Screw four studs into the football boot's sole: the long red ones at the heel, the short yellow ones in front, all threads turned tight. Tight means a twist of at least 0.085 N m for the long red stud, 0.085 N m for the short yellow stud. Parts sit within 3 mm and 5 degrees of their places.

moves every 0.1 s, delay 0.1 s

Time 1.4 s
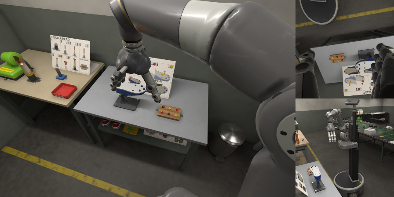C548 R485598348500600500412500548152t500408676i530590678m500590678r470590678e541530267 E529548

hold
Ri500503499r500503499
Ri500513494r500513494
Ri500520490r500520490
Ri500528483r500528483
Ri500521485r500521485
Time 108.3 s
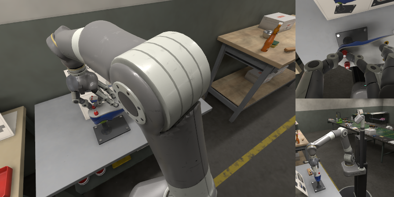C546 R433620354500600500600500507005t500484675i530595676m500513677r470603673e499531284 E486546

R500501502500550500500
R500501502500549500500
R500501502500549501500
R500501502500549501500
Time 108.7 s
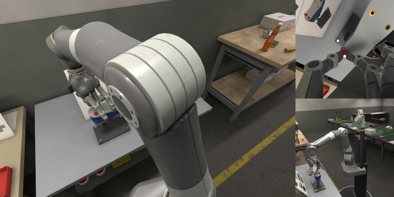C546 R433620354500600500577500436005t500484675i530595676m500513677r470603673e497531283 E486546

R500500501500540500500t500516493m500476489r500503498
R501498501501520500500t500502499m500497499r500501500
R501496501t500499500m500501500
Rt500497500m500502500
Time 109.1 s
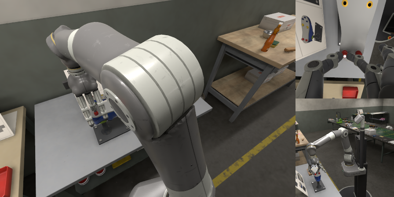C546 R433619354500600500549500413009t500483676i530595676m500515678r470603674e497531282 E486546

Rt500497499m500502499
Rt500497500r500498501
Ri500504498m500502500r500501499
R500500500500490500500i500510495r500507496
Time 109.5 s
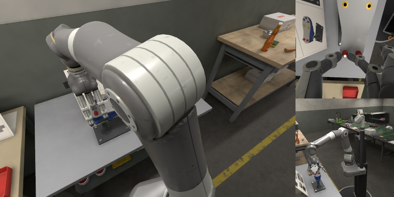C546 R433619355500600500549500413013t500480675i530595676m500517677r470602674e497531282 E486546

R500500500500470500500i500519489m500502501r500515490
R500500500500456500500t500499500i500520488r500514490
R500500500500451500500t500498500i500517488r500513490
R500500500500450500500i500511492m500501500r500509493
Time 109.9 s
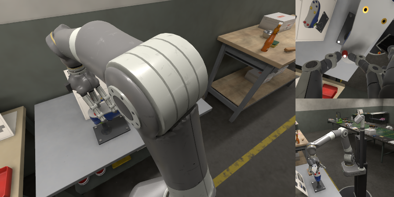C546 R433619355500600500590500456016t500479675i530617663m500518678r470616664e498531283 E486546

R500500500499451500500i500507494r500508493
R500500500499451500500
R500500500500452500500
R500499500500453501500i500504496r500504497
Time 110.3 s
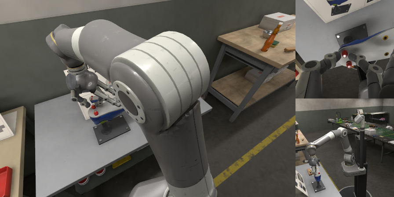C546 R433619355500600500595500530018t500478675i530621660m500519678r470622660e500531284 E486546

R500499500500453501500i500505496
R500500500500453500500r500502498
R500500500500453500500i500503497
R501500500500453500500
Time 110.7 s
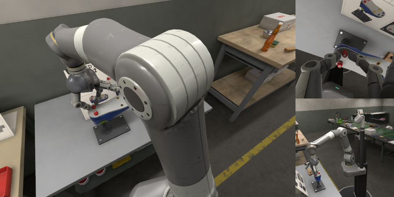C546 R433619355500600500550500587018t500478675i530625657m500519678r470625657e501531286 E486546

R501500500500453500500
R500500500500453500500
R500500500500453500500
R500500500500453500500e499501500
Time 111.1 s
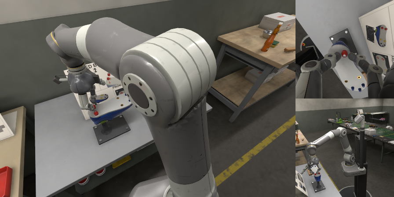C546 R433619355500600500479500598018t500478675i530625657m500519678r470625657e502531287 E486546

R500500500500454500500
R500500500500454500500
R501500501500453500500
R500500500500453500500
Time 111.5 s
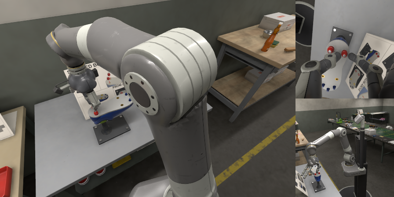C546 R433619355500600500419500558018t500478675i530625656m500519678r470625657e503531287 E486546

R500500500500453500500
R500500500500453500500
R500500500500453500500
R500500500500454500500
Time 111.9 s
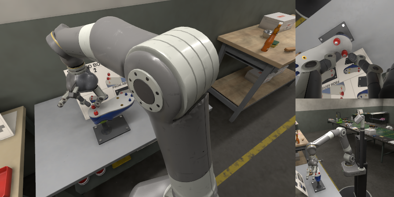C546 R433619355500600500401500488018t500478675i530625656m500519678r470625657e504531288 E486546

R500500500500453500500
R501500500500453500500
R501501500500463500500t500504500m500495500
R500503500500482500500
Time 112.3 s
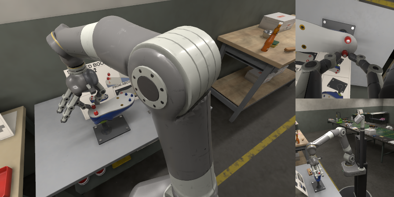C546 R433619355500600500430500429016t500479675i530625656m500518678r470625657e505531289 E486546

R500504500
R500502500500500500500t500504500m500501500
Rt500501501m500501500
Rt500508497i500497503m500485494r500497502
Rt500518491i500493506m500468484r500493506
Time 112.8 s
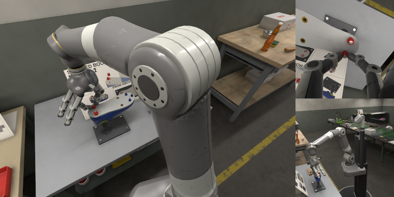C546 R433620355500600500433499426010t500483676i530625657m500516678r470624658e505531290 E486546

R500501500500510500500t500527485i500493506m500457473r500493506
R500500500500529500500i500492506m500459475r500492506
R500500500500544500500i500492506m500459475r500492506
R501500500500549499500i500492506r500492506
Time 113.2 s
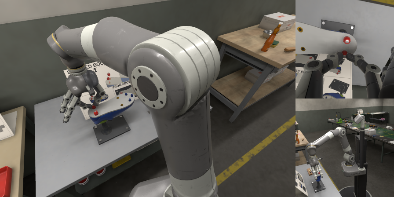C546 R433620355499600500409499458005t500484675i530615665m500513677r470614665e504531289 E486546

R501500500500549499500i500492505r500492505
R500500500500548500500i500492505r500492505
R500500500500548500500t500526486i500492505r500492505
R500500500500549500500i500492505m500460476r500492505
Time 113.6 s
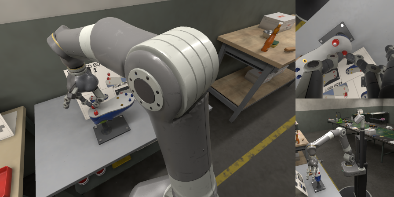C546 R433620355500600500405500532005t500484675i530606671m500513677r470605671e503531288 E486546

R500500500500549499500i500492504r500493504
R500500500500549499500
R500500500500549500500
R500500500500548500500i500496501r500498500e495500495
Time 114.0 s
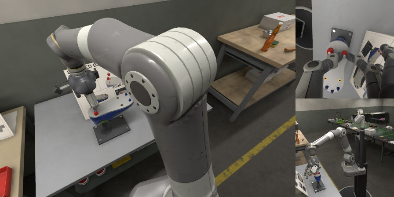C546 R433620355500600500454500589005t500484675i530598675m500513677r470599675e502531287 E486546

R500500500500548500500
R500500500500549500500i500498501r500498501
R500500500499549500500
R499500500499548500500
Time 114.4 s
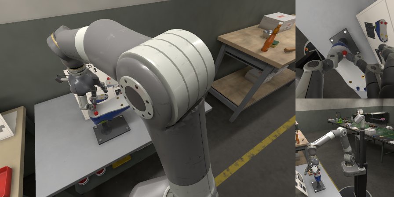C546 R433620355500600500528500596005t500484675i530595676m500513677r470596676e501531285 E486546

R499500500500548500500
R499500500500549500500
R499500500500549500500
R499500500500549500500
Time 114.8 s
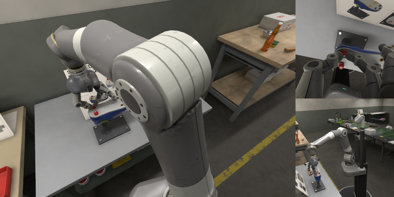C546 R433620355500600500587500550005t500484675i530595676m500513677r470596676e499531284 E486546

R499500501500548501500
R499500501500548501500
R499500501500549500500
R499500501500549500500
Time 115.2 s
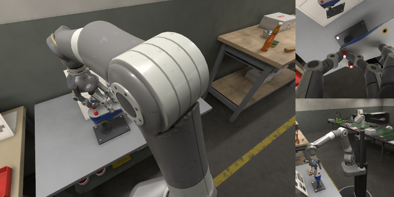C546 R433620355501600500597499476005t500484675i530595676m500513677r470596676e498531283 E486546

R500500501500548501500
R500500501500548501500
R500500501500546500500t500520490m500469484r500499500
R500498501501528500500t500507497m500489496r500499500
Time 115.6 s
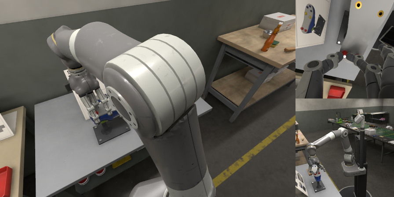C546 R433620354500600499556499417005t500484675i530595676m500513677r470595676e497531282 E486546

R500496501t500499500m500501500r500501500
R500496501t500498500m500502500r500501500
R500497501500500500500t500497500m500501499
R500499500
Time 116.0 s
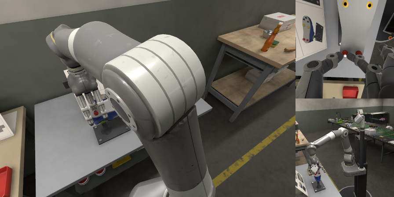C546 R433619355500600500549500413010t500483675i530595676m500516677r470596676e497531282 E486546

hold
R500500500500496500500
R500500500500478500500
R500500500500459500500
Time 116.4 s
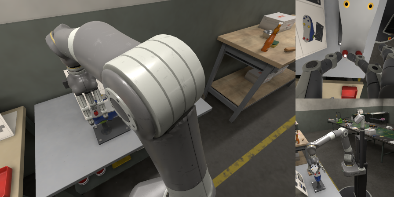C546 R433619355500600500562500421012t500481675i530595676m500516677r470596676e497531282 E486546

R501500500500452500500
R501500500500452500500
R500500500500452500500i500502499m500501500r500502499
R500500500500452500500t500499501i500515492m500502501r500515492
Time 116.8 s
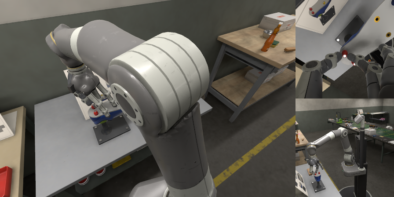C546 R433619355500600500599500484012t500481675i530595676m500516677r470596676e499531284 E486546

R500500500500453500500t500498501i500520489m500503501r500517490
R500500499499453500500i500520488r500514491
R500500499499453500500i500515489r500510493e500500500
R500500500500453500500t500499500i500510492r500511491
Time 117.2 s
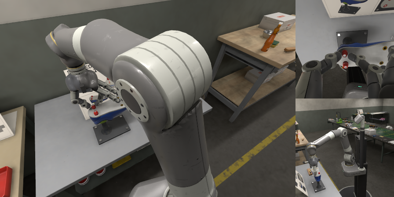C546 R433619355500600500584500555016t500479676i530619662m500519678r470614666e500531284 E486546

R500500500500452500500t500499500r500510492
R501500501500452500500i500505496r500507494
R500500500500453500500i500503497
R500499499500453500500r500501499
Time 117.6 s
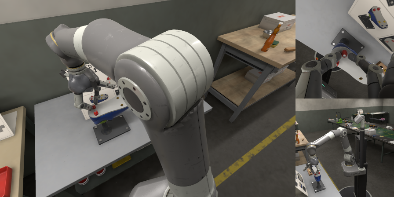C546 R433619355500600500524500597017t500479676i530623659m500519678r470624658e501531285 E486546

R500499500500453500500i500503497
R501500501499453500500
R500500500499453500500r500502498
R500500500500452500500
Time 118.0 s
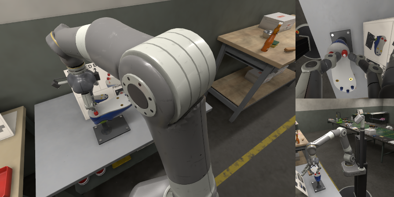C546 R433619355500600500452500588017t500479676i530622659m500519678r470623659e502531287 E486546

R500500500500452500500
R501500500500453500500
R500500500500453500500
R500500500500453500500
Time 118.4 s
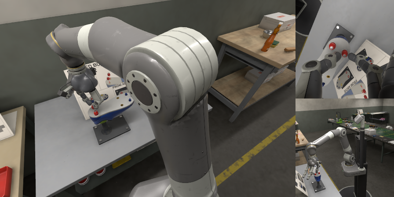C546 R433619355500600500405500532017t500479676i530622659m500519678r470623659e503531288 E486546

R500500500500456500500t500504500i500502498m500497500r500502498
R500502500500473500500m500496500
R500504500t500504500m500496500
Rt500505500i500503497m500496500
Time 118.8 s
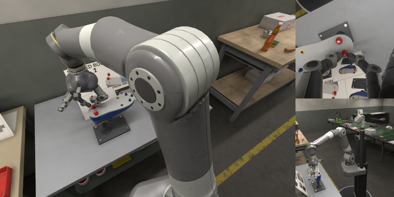C546 R433620355500600500401500490010t500482676i530621660m500516678r470622660e504531289 E486546

Rt500501500m500499500
Rt500510496i500502498m500484493r500501499
R500501500t500520490i500498501m500468483r500497502
Rt500528485i500495504m500458474r500494505
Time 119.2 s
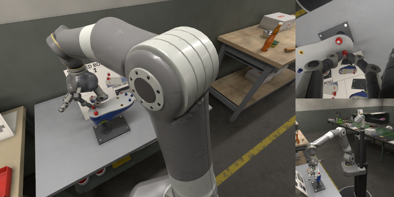C546 R433620355500600500400500491006t500484675i530619662m500514677r470620661e504531289 E486546

Ri500493505m500460475r500493506
R501501500500511500500i500495504m500460475r500494504
R501501500500531500500t500527486i500497502r500495503
R501501500500545500500r500495503
